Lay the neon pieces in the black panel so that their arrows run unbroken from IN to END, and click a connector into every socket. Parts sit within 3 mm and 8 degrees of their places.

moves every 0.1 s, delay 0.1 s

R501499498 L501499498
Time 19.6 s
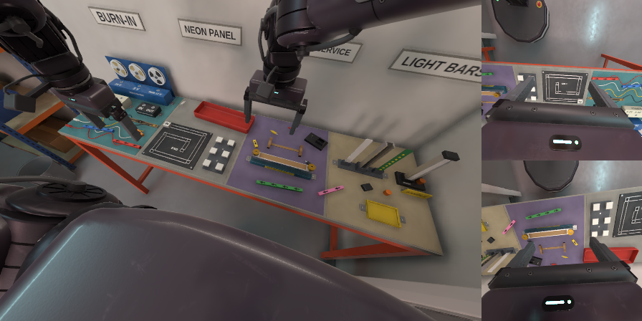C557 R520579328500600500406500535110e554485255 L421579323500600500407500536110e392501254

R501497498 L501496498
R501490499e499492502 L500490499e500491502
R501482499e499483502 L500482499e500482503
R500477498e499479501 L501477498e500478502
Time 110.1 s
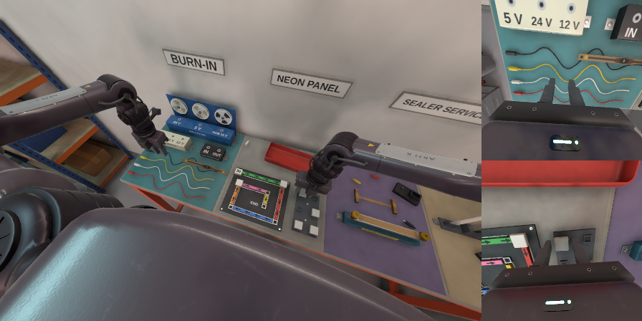C557 R564657310500600500594500467035e611554264 L417640349500600500594500467026e381550288

hold
hold
hold
R501495499
R500489498
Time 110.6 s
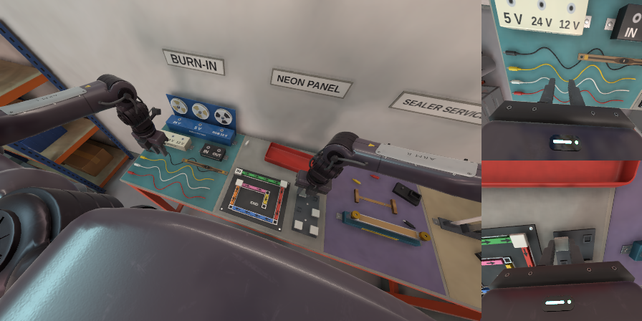C557 R564657310500600500594500467027e611554264 L417640349500600500594500467026e381550288

R497486499
R491488499
R478492500
R463497501
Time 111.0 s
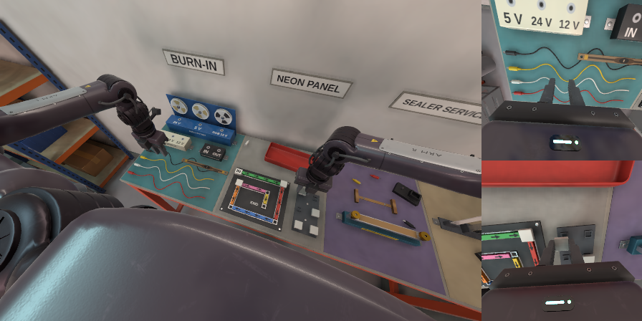C557 R561652311500600500594500467027e611552265 L417640349500600500594500467026e381550288

R451500501
R445500501
R448499501e463504527
R458499500
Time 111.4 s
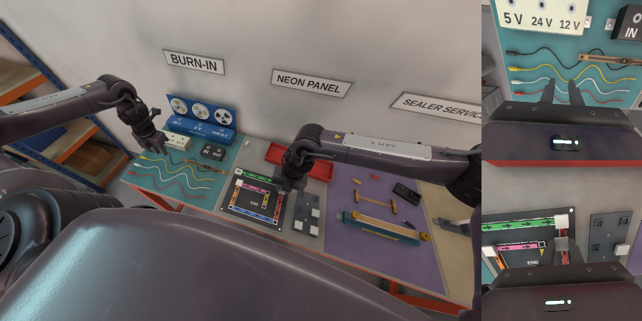C557 R539652312500600500594500467027e600554275 L417641349500600500594500467026e381550288

R474500499
R488500499
R497502499
R500505499
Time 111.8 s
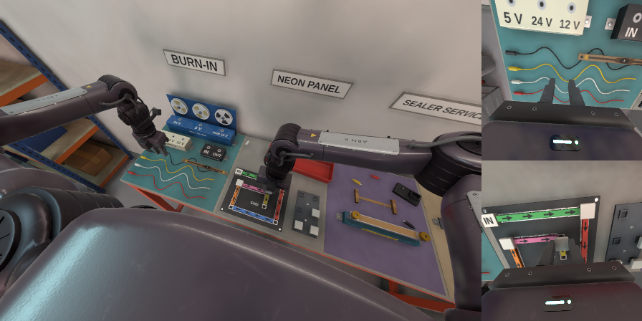C557 R529652312500600500594500467027e590556281 L417641349500600500594500467026e382550288

R500506499
R501505499
hold
R501500499
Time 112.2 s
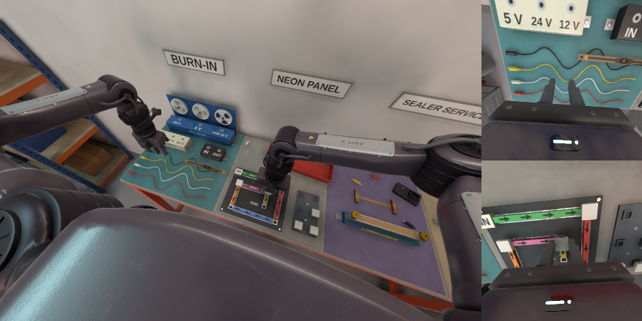C557 R529655312500600500594500467027e590557281 L417641349500600500594500467026e382550288

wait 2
R500502498
R500505498501500499500
R500506499
R500504499
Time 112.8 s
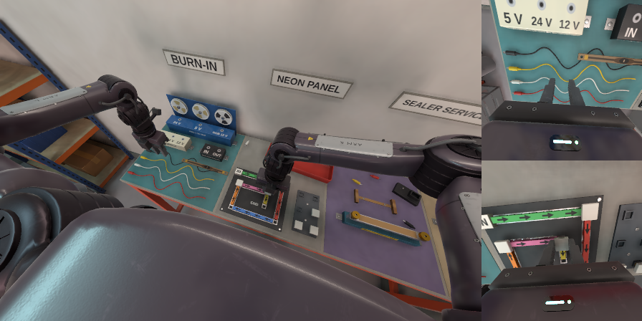C557 R529656312500600500594500467027e589558282 L417641349500600500594500467026e382550288

R501503498
hold
hold
R500504499
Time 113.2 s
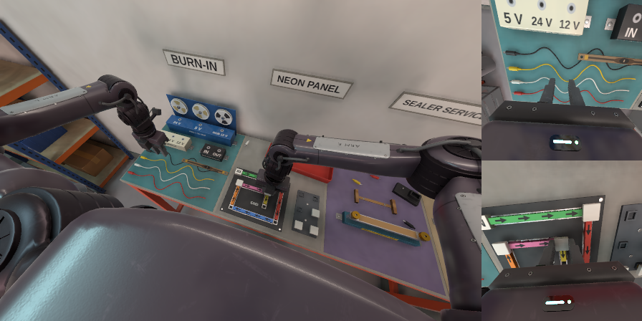C557 R529657312500600501594500467027e589558282 L417641349500600500594500467026e382550288

R500507499
R500511499
R501515498
R501513498
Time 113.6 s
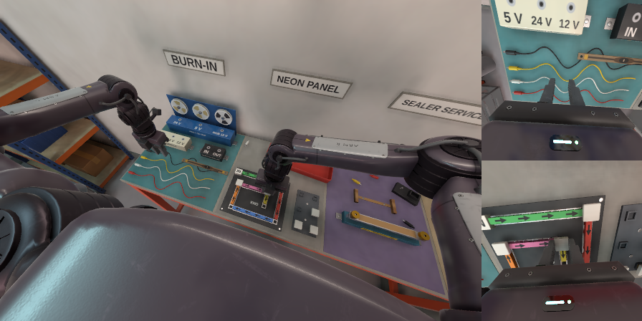C557 R529658313501600501594500467027e589559283 L417641350500600500594500467026e382550289

R501510498
R501505498
R501500498
R500499498
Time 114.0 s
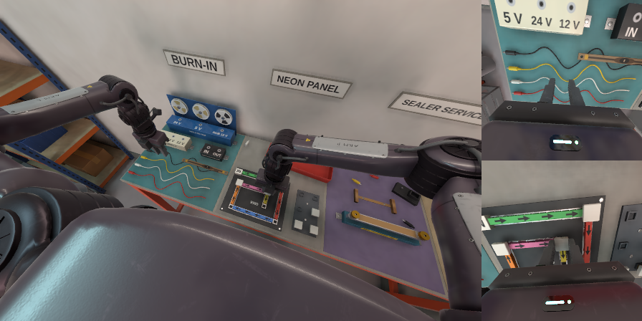C557 R529658313500600500594500467027e589559282 L417641350500600500594500467026e382550289

hold
hold
hold
R500499498500500500511
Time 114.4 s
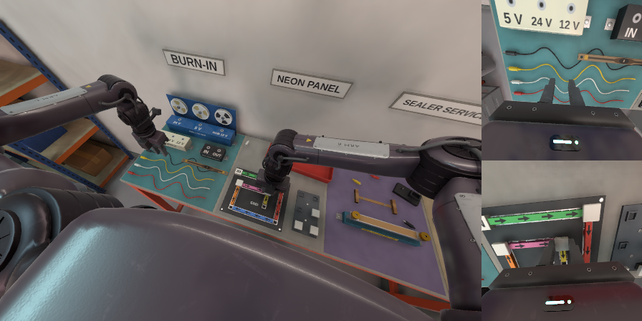C557 R529657312500600500594500467027e589559282 L417641349500600500594500467026e381550288

hold
hold
hold
R501498499
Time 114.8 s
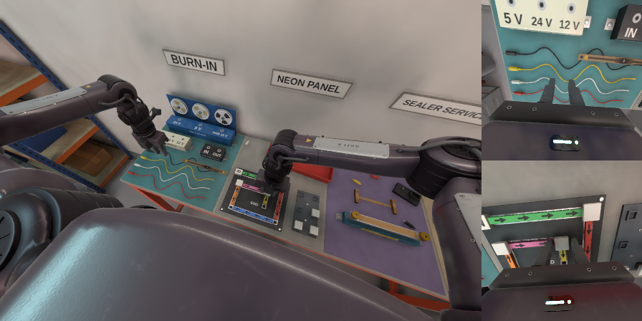C557 R528657312500600500594500467038e589559282 L417641349500600500594500467026e382550288

R501494500
R501490499500500500504
R504488497
R509488494
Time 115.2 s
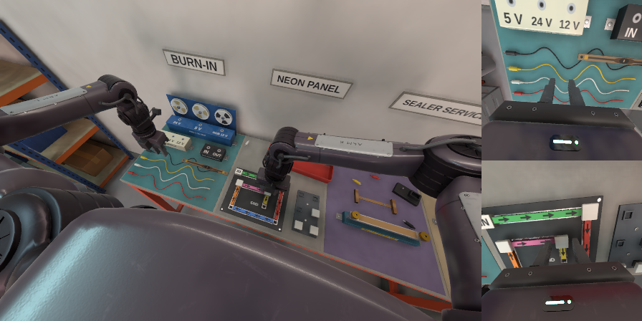C557 R529654312500600500594500467042e589558282 L417641349500600500594500467026e382550288

R520493489
R533498483
R545500478
R552500474e540491467
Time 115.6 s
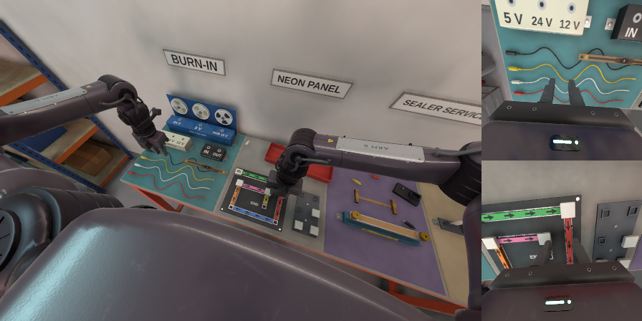C557 R540652306500600500594500467042e598555276 L417641349500600500594500467026e382550288

R554499472
R553499473
R546500476
R537500481
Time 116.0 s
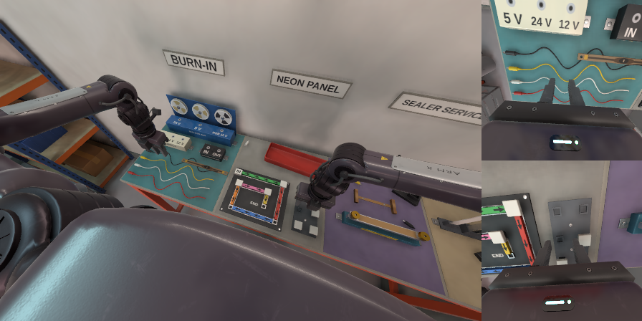C557 R563652295500600500594500467042e616552259 L417641349500600500594500467026e381550289

R524502487
R512505493
R505506497
R502505499
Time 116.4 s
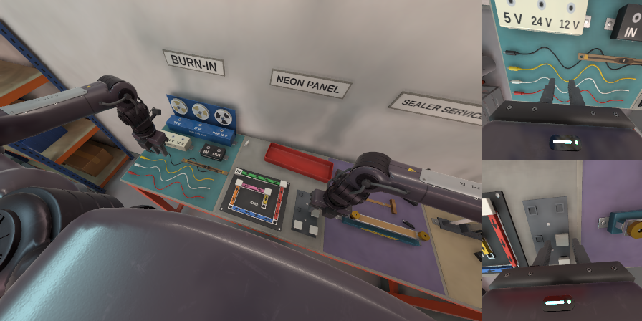C557 R572654291500600500594500467042e622552248 L416641350500600500594500467026e381550289

hold
hold
hold
R500503499
R500506499
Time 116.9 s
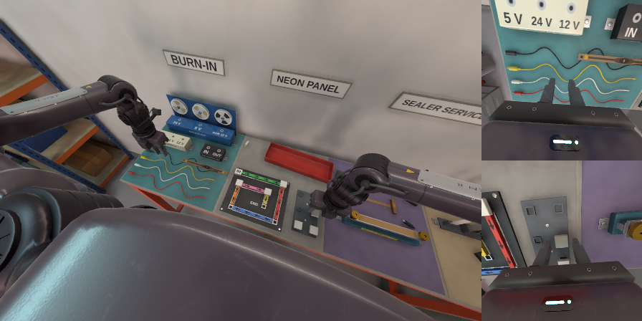C557 R572655291500600500594500467042e622552248 L417641349500600500594500467026e381550289

R501507499
R501506499500500500475
hold
hold
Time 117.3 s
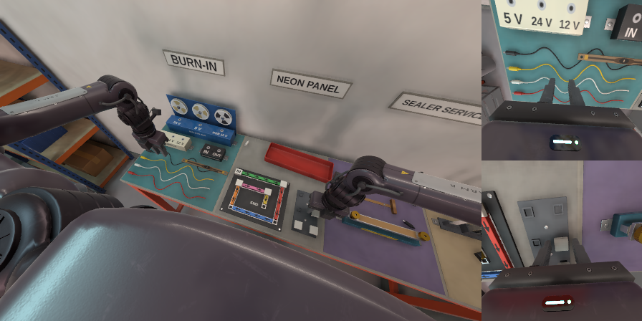C557 R572658291500600500594500467042e622554248 L417641349500600500594500467026e381550289

R500500499
hold
hold
R500499499
R500494499
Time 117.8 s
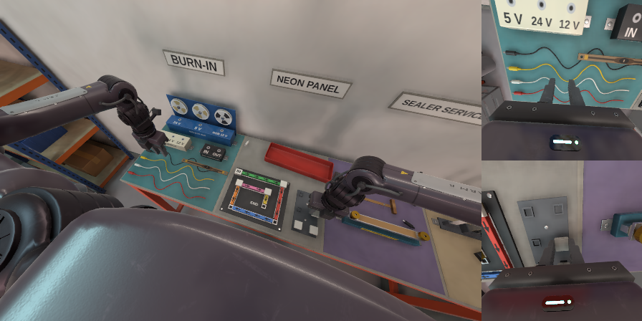C557 R572658291500600500594500467027e622554248 L417641349500600500594500467026e381550289

R500489499
R497487499
R492488500e498492507
R478493502
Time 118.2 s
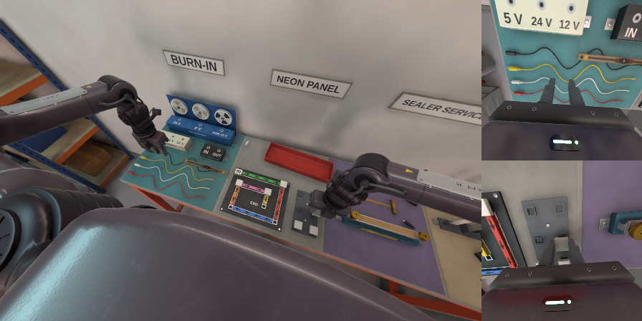C557 R571654291500600500594500467027e622552248 L417641349500600500594500467026e381550289

R464498504
R452499506
R444500508
R441500508
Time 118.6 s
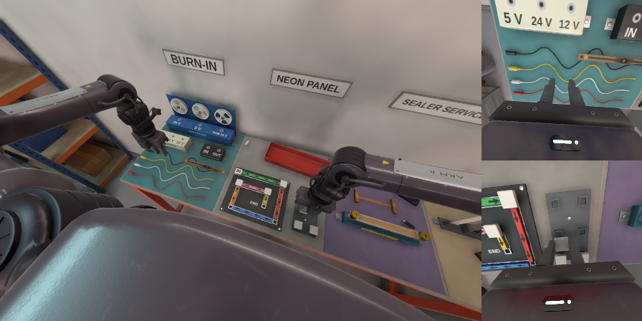C557 R556652293500600500594500467027e614552260 L416640350500600500594500467026e381550289

R442499507e457508539
R449499505e458500533
R458499504501499501500e461493526
R474499503e475495515
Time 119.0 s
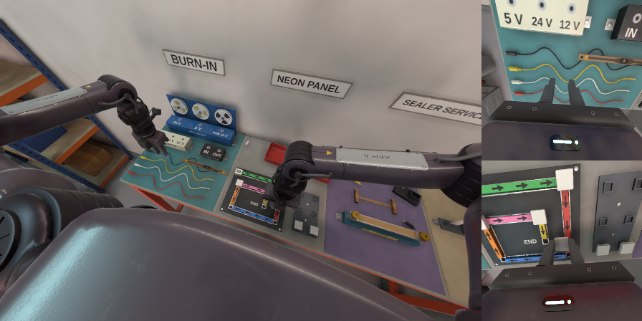C557 R531652297501600500594499467027e596555278 L417641349500600500594500467026e382550288

R489500501e487498507
R497503499
R500504499
R501505499
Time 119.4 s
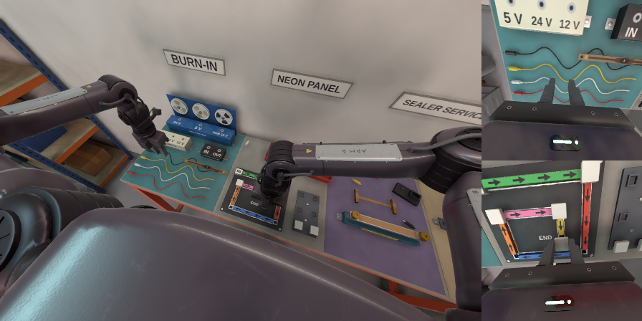C557 R524652298500600501595500468027e590554282 L417641349500600500594500467026e382550288

R501506499
hold
hold
hold
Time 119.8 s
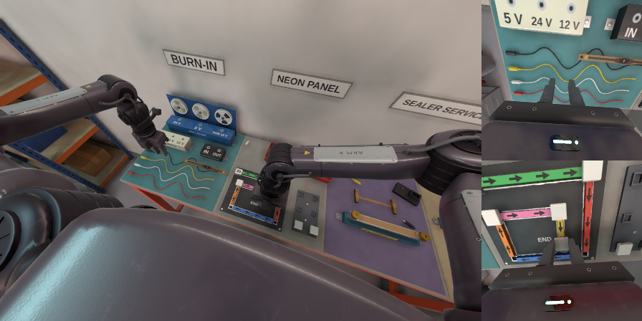C557 R524655298500600500595500468027e589555282 L417641349500600500594500467026e382550288

R501502499500501500500
R501505499
R500505499
R500504499
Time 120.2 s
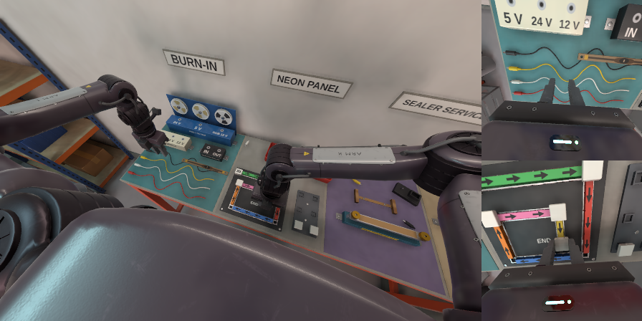C557 R524656298500600500594500467027e589556282 L417641349500600500594500467026e382550288

hold
R501500499500500500500
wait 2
R500503499
R500507499
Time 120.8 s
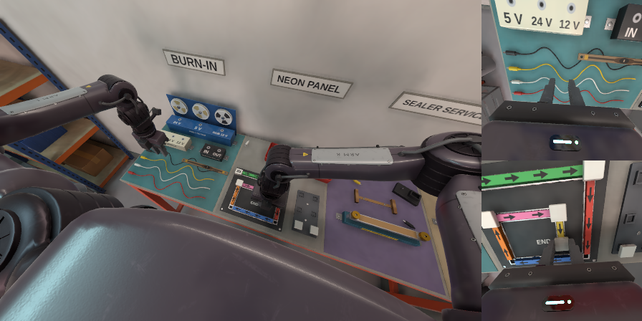C557 R524657298500600500594500467027e589557282 L417641349500600500594500467026e382550289

R500511499
R501514498
R501513498
R501510498
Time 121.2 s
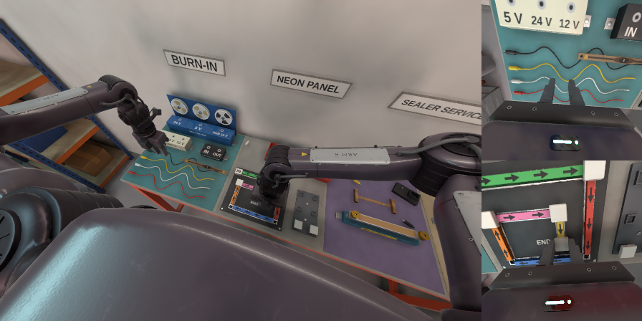C557 R524658299500600501594500467027e588557283 L417641350500600500594500467026e382550290

R501505498
R501500498
R501499498
hold
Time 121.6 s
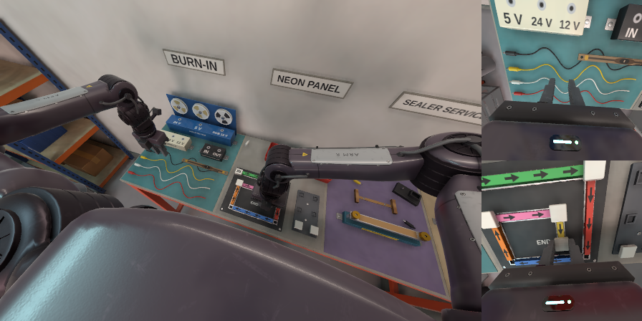C557 R524657298500600500594500467027e589557282 L417641349500600500594500467026e382550289

hold
hold
R501498498500500500511
hold
hold
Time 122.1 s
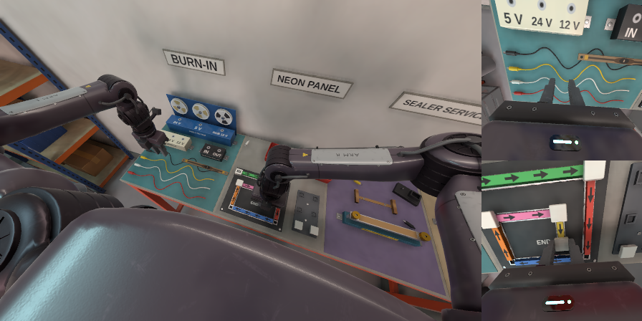C557 R524657298500600500594500467027e589557282 L417641349500600500594500467026e382550288

hold
R500499499
R500495500
R500490499500500500504
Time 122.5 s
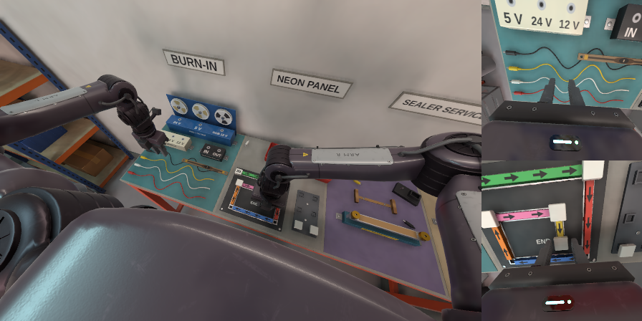C557 R524657298500600500594500467038e589557282 L417641349500600500594500467026e382550289

R503488497
R509489494
R520493488
R533498482
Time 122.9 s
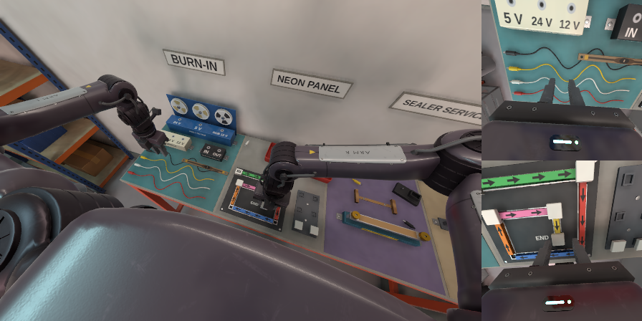C557 R527652296500600500594500467042e591554281 L417641349500600500594500467026e382550288

R544500477
R551500472e544492464
R554500471e544490457
R552500471e540492452
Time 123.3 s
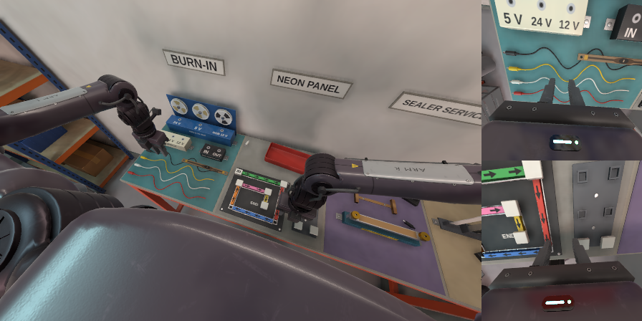C557 R546652286500600500594500467042e607552269 L417641349500600500594500467026e381550288

R546500475e532495452
R537500480e524496459
R524502486
R512504493
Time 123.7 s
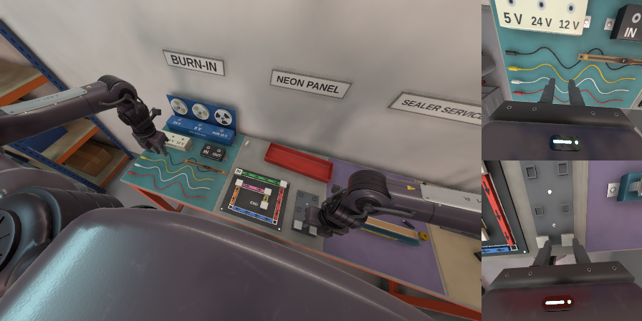C557 R565653276500600500594500467042e622549248 L416641350500600500594500467026e381550289

R505505497
R501505499
R500503499
hold
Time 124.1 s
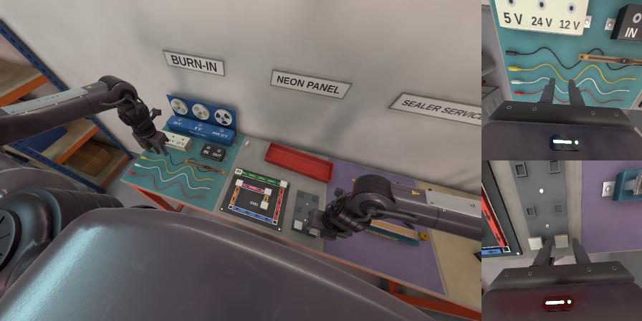C557 R566655275500600500594500467042e624550244 L417641350500600500594500467026e381550289

hold
R500503499
R500506499
R500507499
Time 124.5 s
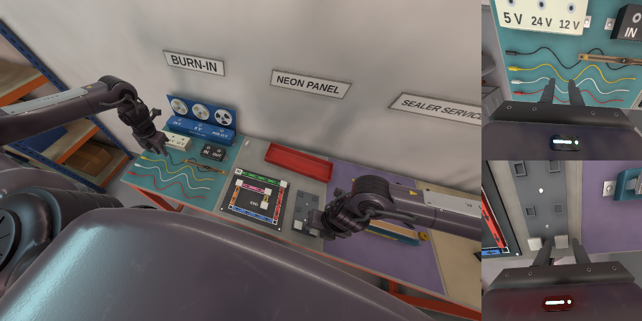C557 R566656275500600500594500467042e624550245 L417641350500600500594500467026e381550289

R500506500500500500475
hold
hold
hold
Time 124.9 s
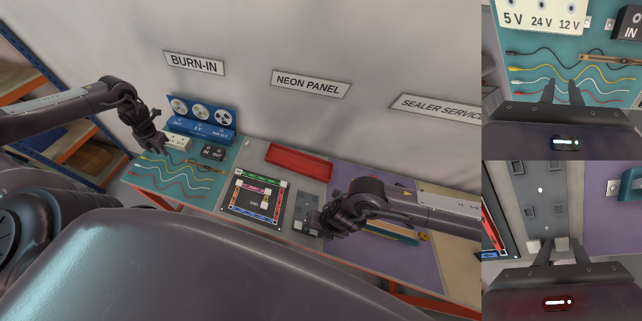C557 R566658275500600500594500467042e623552246 L417641350500600500594500467026e381550289

hold
R501500499
hold
R501496498
